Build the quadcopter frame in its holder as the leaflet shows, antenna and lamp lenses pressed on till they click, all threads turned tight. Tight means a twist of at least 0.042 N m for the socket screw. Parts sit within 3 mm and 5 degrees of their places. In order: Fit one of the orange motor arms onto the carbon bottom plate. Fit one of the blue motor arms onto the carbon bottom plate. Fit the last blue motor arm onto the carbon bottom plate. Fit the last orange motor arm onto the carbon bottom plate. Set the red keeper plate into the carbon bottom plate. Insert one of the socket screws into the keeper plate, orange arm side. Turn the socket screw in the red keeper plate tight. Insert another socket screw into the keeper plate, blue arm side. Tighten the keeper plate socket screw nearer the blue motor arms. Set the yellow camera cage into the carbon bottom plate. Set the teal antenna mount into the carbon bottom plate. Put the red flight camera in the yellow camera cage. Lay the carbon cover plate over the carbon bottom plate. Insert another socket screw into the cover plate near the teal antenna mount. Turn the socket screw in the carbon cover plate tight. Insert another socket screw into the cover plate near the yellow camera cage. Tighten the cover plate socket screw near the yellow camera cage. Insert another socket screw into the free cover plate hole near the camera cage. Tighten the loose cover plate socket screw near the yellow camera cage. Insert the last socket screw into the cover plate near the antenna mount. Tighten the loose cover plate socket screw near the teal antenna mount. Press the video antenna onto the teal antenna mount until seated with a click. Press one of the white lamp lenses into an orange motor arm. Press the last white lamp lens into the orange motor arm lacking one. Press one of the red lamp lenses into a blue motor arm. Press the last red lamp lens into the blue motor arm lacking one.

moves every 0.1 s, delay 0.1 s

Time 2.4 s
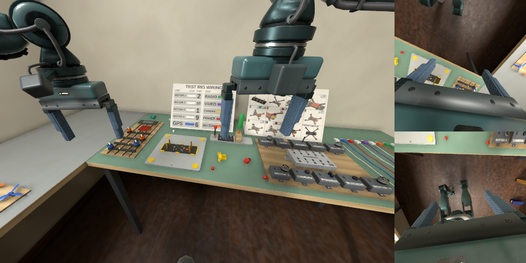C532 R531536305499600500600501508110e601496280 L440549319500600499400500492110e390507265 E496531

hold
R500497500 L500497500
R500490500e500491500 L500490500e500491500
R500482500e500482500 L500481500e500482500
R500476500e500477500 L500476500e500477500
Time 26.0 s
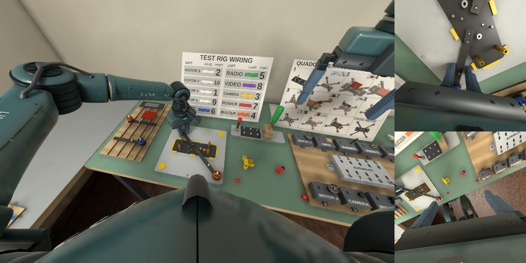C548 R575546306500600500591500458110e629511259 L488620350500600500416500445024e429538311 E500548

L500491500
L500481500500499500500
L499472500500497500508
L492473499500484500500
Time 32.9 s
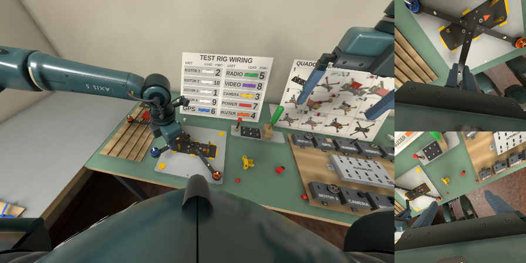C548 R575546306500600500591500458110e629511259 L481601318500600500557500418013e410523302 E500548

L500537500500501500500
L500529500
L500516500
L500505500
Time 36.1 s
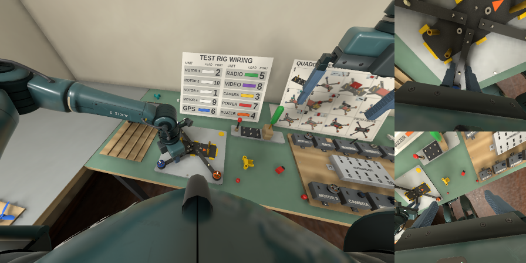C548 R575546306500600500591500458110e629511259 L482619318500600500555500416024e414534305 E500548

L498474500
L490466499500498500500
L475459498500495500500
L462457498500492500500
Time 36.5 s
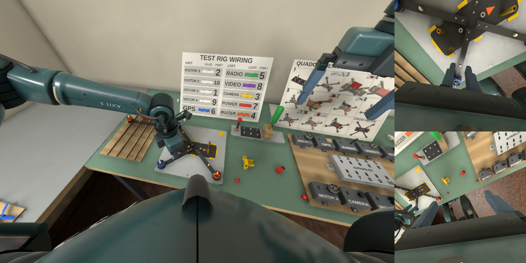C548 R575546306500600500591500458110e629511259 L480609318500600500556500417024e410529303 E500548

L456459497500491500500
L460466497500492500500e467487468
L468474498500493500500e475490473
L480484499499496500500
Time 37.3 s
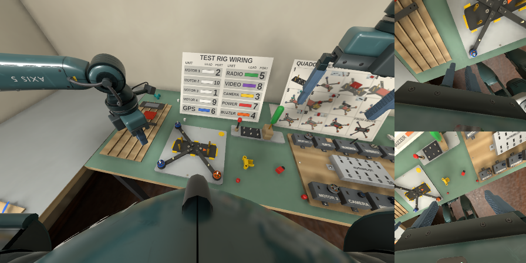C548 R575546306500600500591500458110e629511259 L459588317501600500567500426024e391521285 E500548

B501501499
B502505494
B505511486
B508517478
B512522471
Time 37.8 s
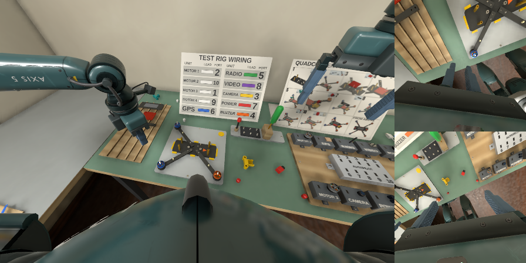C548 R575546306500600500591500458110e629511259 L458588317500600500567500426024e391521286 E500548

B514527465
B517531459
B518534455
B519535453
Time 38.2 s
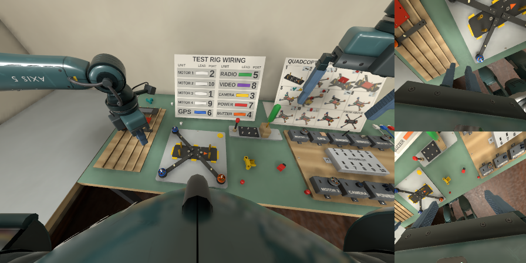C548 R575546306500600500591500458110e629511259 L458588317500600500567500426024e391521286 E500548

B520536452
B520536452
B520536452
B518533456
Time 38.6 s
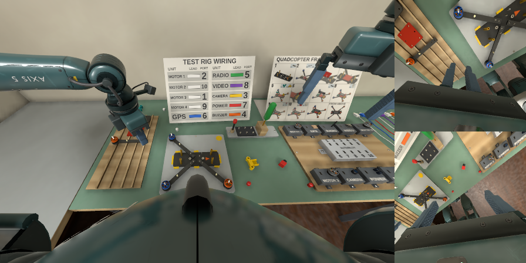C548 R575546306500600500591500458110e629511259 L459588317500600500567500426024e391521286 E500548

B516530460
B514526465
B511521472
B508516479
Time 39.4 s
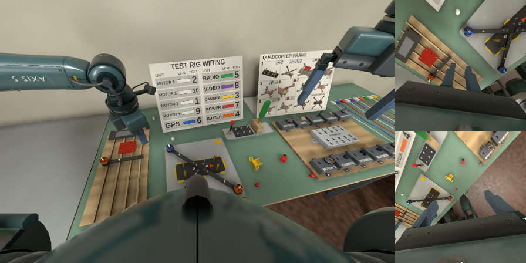C548 R575546306501600500591500458110e630511259 L459588316500600500567499426024e391521286 E500548

hold
hold
L488508500500506500508
L474517499500513500500
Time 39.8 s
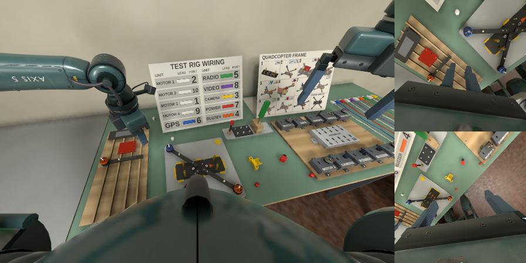C548 R575546306500600500591500458110e629511259 L459588316500600500567500426024e391521286 E500548

L460527498500520500500
L452533498500525500500
L448535498500527501500
L451534498500525501500
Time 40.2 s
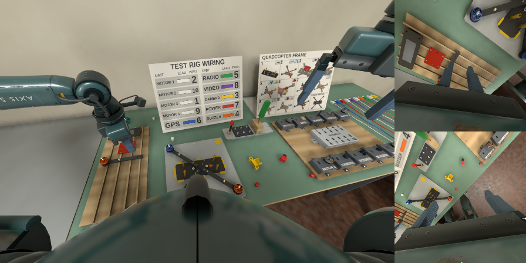C548 R575546306500600500591500458110e629511259 L444598316501600500546499411032e382528276 E500548

L466532498500518501500e488513480
L484527499500510500500e496506493
L495516500
hold
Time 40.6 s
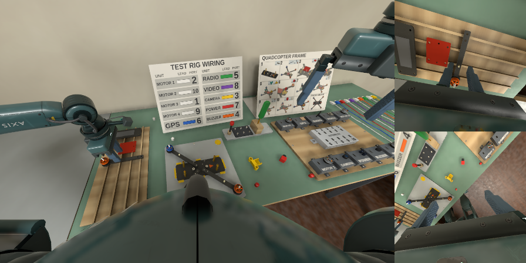C548 R575546306500600500591500458110e629511259 L429612315501600499521499402032e376535267 E500548

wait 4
L500500500
hold
hold
L500506501
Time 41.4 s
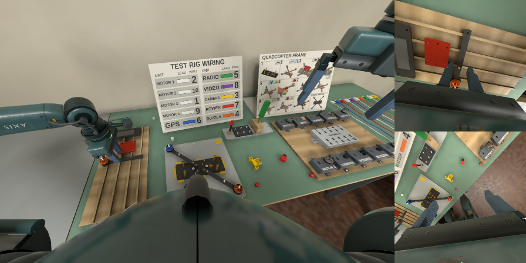C548 R575546306500600500591500458110e629511259 L429612315500600500521500402032e376535267 E500548

L499512501
L499516500
L500514500
L500510500
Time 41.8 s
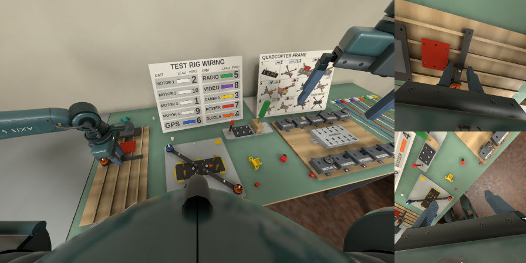C548 R575546306500600500591500458110e629511259 L429617315500600499521499402032e376536268 E500548

hold
hold
L500500500501500500468
hold
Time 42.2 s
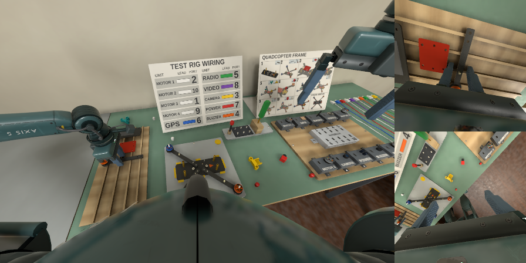C548 R575546306500600500591500458110e629511259 L429619315500600500521500402030e377536269 E500548

L500500500500500500500
hold
hold
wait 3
L500496500
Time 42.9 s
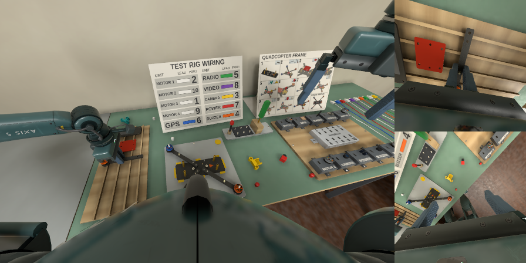C548 R575546306500600500591500458110e629511259 L429619315500600500521500402013e377536269 E500548

L501491500
L503480501500502500500
L509472501500507500500
L528474504500521500500
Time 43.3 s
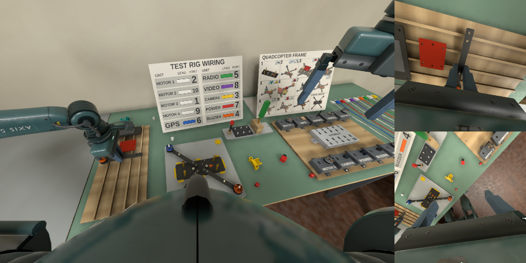C548 R575546306500600500591500458110e629511259 L430613316500600500519500402013e376536268 E500548

L548482506500536501500e524484539
L561490508500546501500
L564495508500548500500
L564497508500548500500
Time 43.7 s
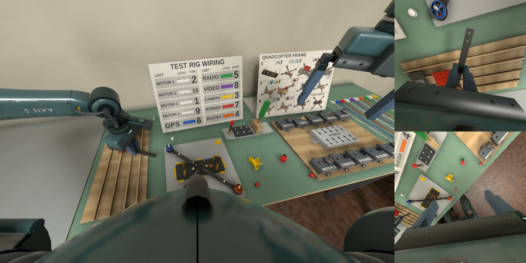C548 R575546306500600500591500458110e629511259 L450607318499600500468500405013e385530281 E500548

L565497508500549500500e549496544
L565497508500549500500e552497539
L565497508500548499500e556499534
L564497508500548499500e555501528
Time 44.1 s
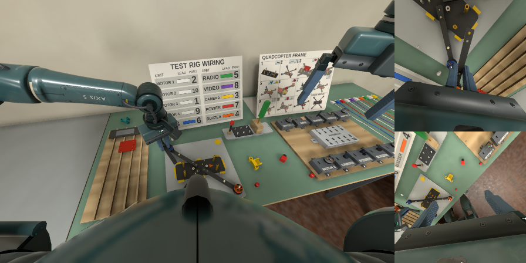C548 R575546306501600500591500458110e629511259 L476606321499600500414499449013e405529300 E500548

L564497508500548500500e556502523
L564497508501548500500
L562498508501547500500
L556507507500543500500
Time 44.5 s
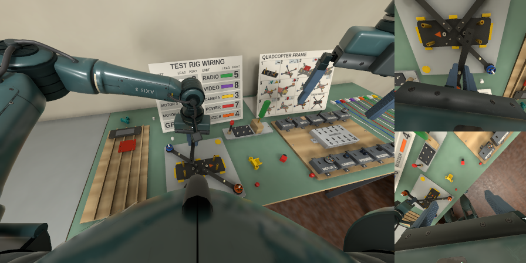C548 R575545306501600500591500458110e629511259 L503604325500600500401500515013e429529310 E500548

L545517506500535500500
L526524504500521499500
L510525502501509499500
L500517501
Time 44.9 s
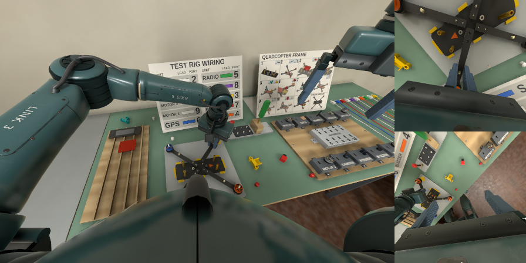C548 R575546306500600500591500458110e629511259 L519611327500600499416500554013e447536313 E500548

L499507501
hold
hold
hold
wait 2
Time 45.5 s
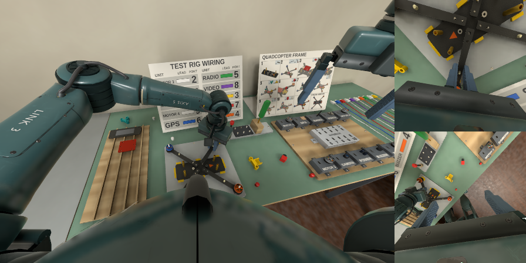C548 R575545306500600500591500458110e629511259 L519614327500600500416500554013e448538313 E500548

L500501500
L500503501
L500506501
L500506501
L500506500
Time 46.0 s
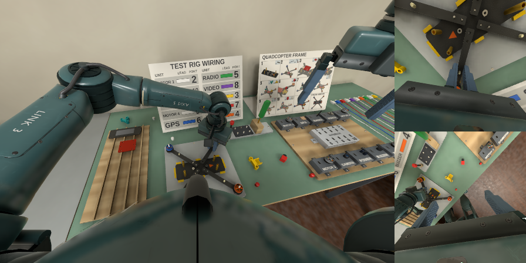C548 R575545306500600500591500458110e629511259 L519616327500600500416500554013e448539313 E500548

L500505500
L500506500
L500506500
L500506500
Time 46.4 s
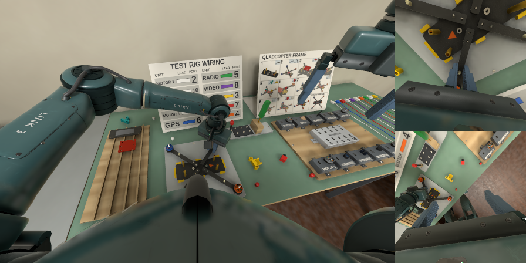C548 R575545306500600500591500458110e629511259 L519618327500600500416500554013e448540313 E500548

L500504499
hold
hold
L500502500501500499511
hold
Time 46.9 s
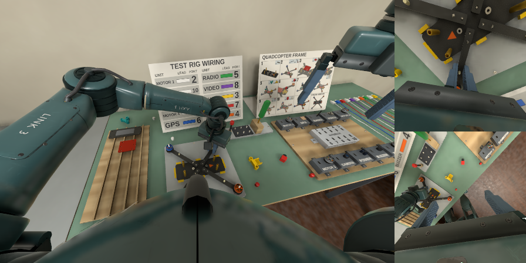C548 R575546306500600500591500458110e629511259 L519619327500600500416500554013e449541313 E500548

hold
L500500500500500500500
hold
L500495500
L500489500
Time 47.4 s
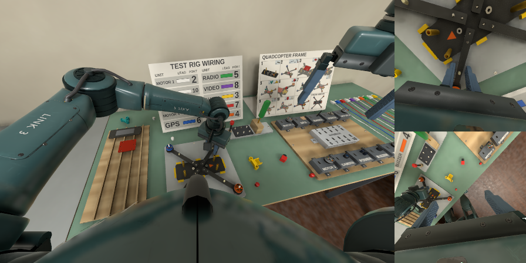C548 R575545306500600500591500458110e629511259 L519620327501600500416501554024e448542313 E500548

L500479500
L499470500
L490463501500493500500
L475459501500482500540e474472497
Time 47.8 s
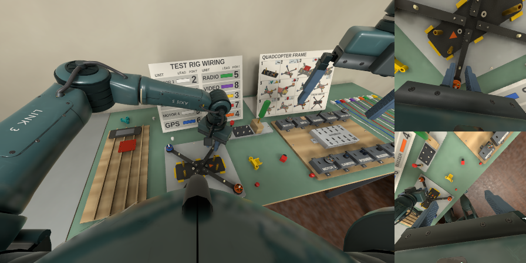C548 R575545306500600500591500458110e629511259 L519612327501600500416501554024e447537313 E500548

L458469502500469500540e459475494
L444488503500458500540e450485491
L437503503499452500540e444494487
L435507503499451500533e444497483
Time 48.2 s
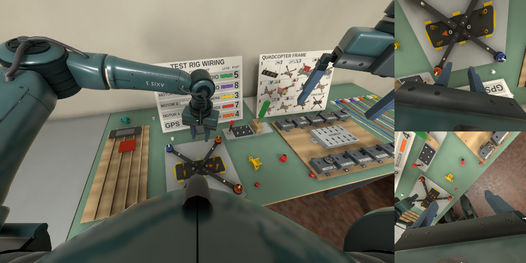C548 R575546306500600500591500458110e629511259 L503600328500600501401500517042e431528311 E500548

L434507503499450500500e446499479
L436507502500451500500e448500475
L436506503500451500500e452501472
L435506503500450500500e453502468
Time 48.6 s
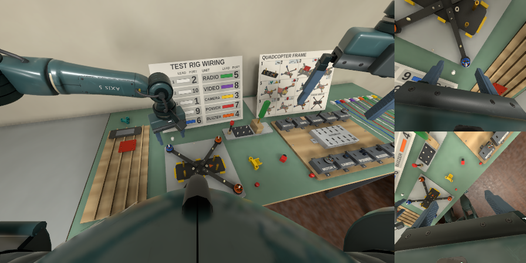C548 R575546306500600500591500458110e629511259 L473604329500600500419501442075e404528299 E500548

L434507503499450500500e457504466
L435507503499451500500
L435507503500451500500
L439507502500453500500
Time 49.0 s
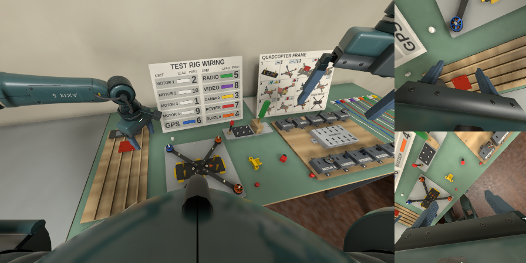C548 R575546306500600500591500458110e629511259 L449606330501600500469500405075e390529288 E500548

L453513501500464501500
L473520501500480501500
L490518501500493501500
L497509501500498500500
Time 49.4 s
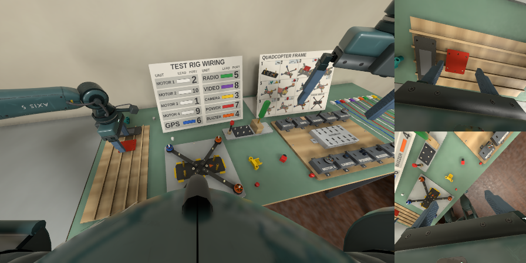C548 R575546306500600500591500458110e629511259 L430611331500600500520500402075e382533277 E500548

hold
hold
hold
L501500500
hold
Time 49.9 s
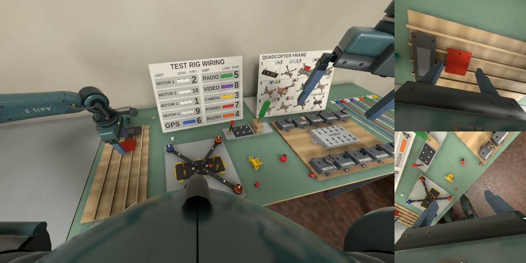C548 R575546306500600500591500458110e629511259 L429614331500600500521500402075e381534277 E500548

hold
L500501500
L500508504
L499515507500501500500
L499515506e505500507
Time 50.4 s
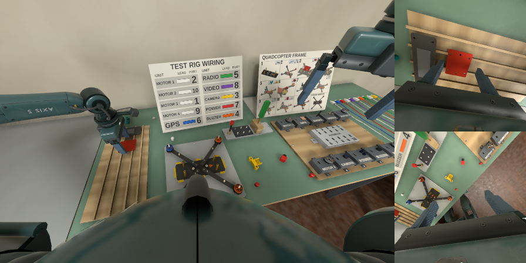C548 R575546306500600500591500458110e629511259 L429617332500600500521500402075e382535279 E500548

L499509502e503498504
L500503500e502500503
Le500501500
L500501500
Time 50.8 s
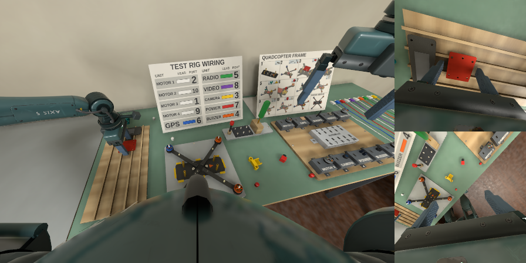C548 R575546306500600500591500458110e629511259 L429619333500600500520500402075e383535280 E500548

L500500500500500500460
L500499500500500500460
L500500500500500500460
L500501500500500500460
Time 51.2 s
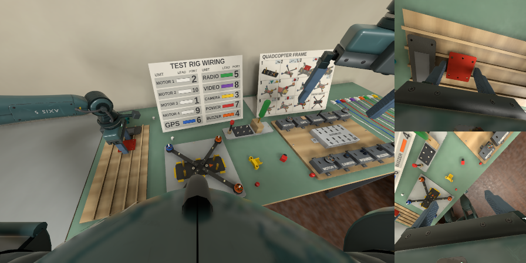C548 R575545306500600500591500458110e629511259 L429618333500600500520500402060e383534280 E500548

L500500500500500500460
L500500500500500500490
L500500500500500500490
L500500500500500500490
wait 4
L500496500
L500491500
L502480500
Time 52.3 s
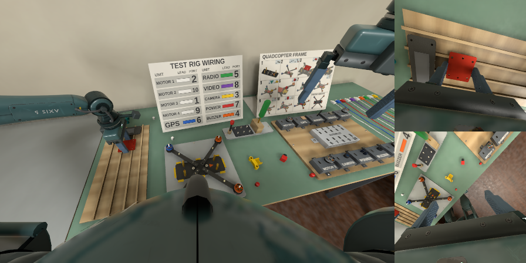C548 R575545306500600500591500458110e629511259 L429618333500600500520500402057e383534280 E500548

L507473498
L525472492
L544478485
L555486482
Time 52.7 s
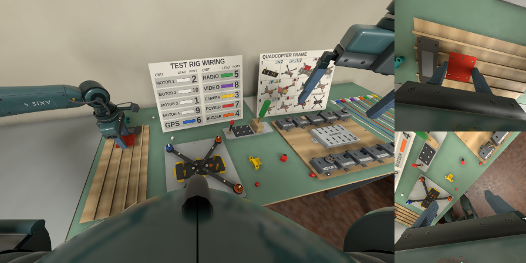C548 R575545306500600500591500458110e629511259 L433608332501600500521500402057e383531279 E500548

L558491482e524489527
L560494481e531489531
L561493481e535489531
L561494480
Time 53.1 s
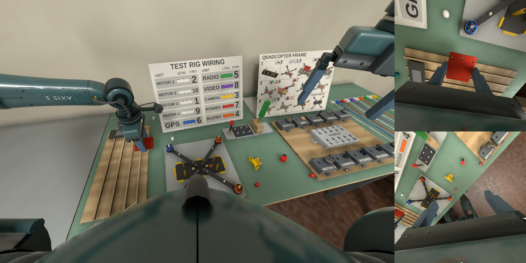C548 R575546306501600500591500458110e629511259 L456604324500600500520500402057e393528290 E500548

L560493481
L559493480
L559494480
L558497481e553496521
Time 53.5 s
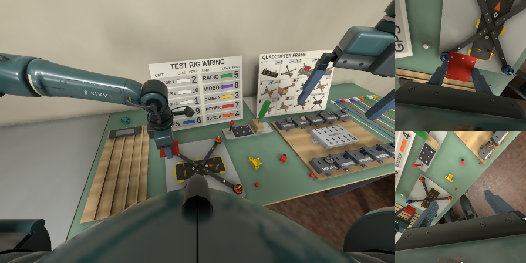C548 R575546306501600500591500458110e629511259 L481601316500600500520500402057e411525302 E500548

L555503483e553498517
L541516487
L525530492
L511533497
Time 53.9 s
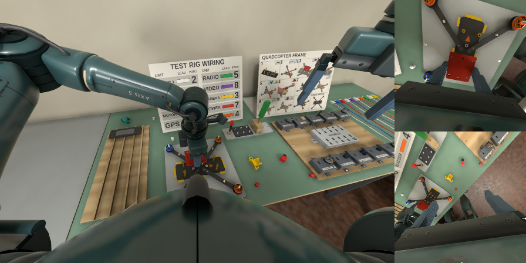C548 R575546306500600500591500458110e629511259 L503603309500600500520500402057e432525310 E500548

L504528499
L500516500
hold
hold
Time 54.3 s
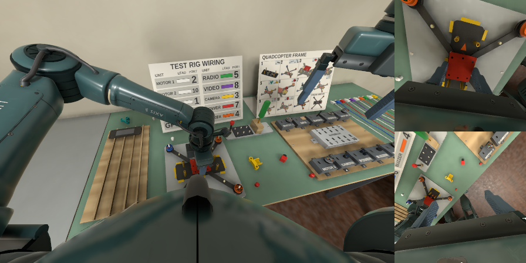C548 R575546306500600500591500458110e629511259 L506614308500600500520500402057e436531312 E500548

L499500500
hold
L500500500
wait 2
L500501500
L500504500
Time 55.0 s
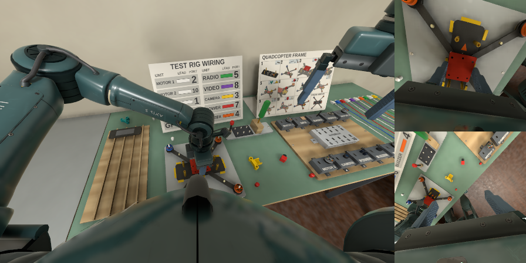C548 R575546306500600500591500458110e629511259 L506615308500600500520500402057e436532312 E500548

L500506500
L500506500
L501506500
L501506500
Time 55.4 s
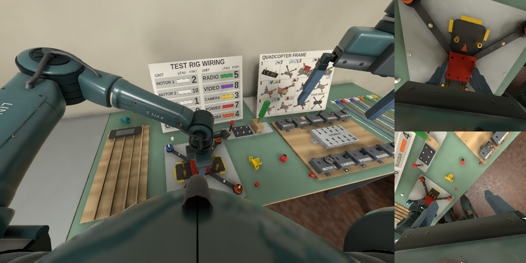C548 R575546306500600500591500458110e629511259 L506617308500600500520500402057e437533312 E500548

L500506500
hold
L500500500
hold
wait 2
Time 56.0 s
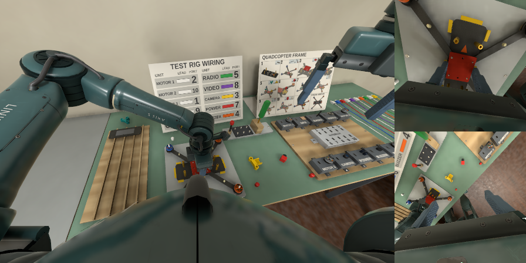C548 R575546306500600500591500458110e629511259 L506618308500600500520500402057e437534312 E500548

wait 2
R497510507500503500460 L500500500500500500511
R494521516500507500460 L500499500
R492533525500511500460 L500495501
R490541531500513500460 L499489501
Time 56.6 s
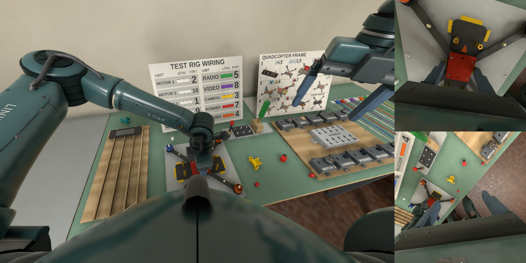C548 R573551310500600500588500452093e629511261 L506618308500600500520500402068e437534312 E500548

R488545533500514500460e488499526 L496479500500499500500
R487547534501515500460e485499528 L489470501500497500500
R487546535501516500460e483501530 L469470504500491500500
R488546535501516500460e482505532 L450475506500485500500
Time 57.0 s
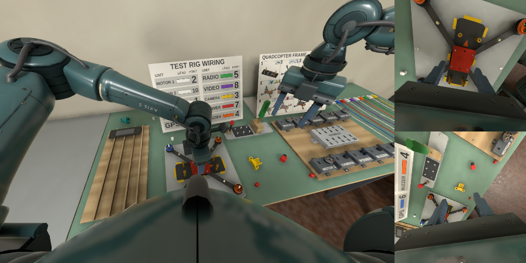C548 R568570324501600500576499435057e623511271 L503608308500600500523500403068e434529311 E500548

R487546535501515500463e480508533 L437480507500482500500
R488545534501515501500e479511532 L435483507499481500500
R490537528501512501500 L435484508499481500500
R493529522501510500500 L434483508500481501500
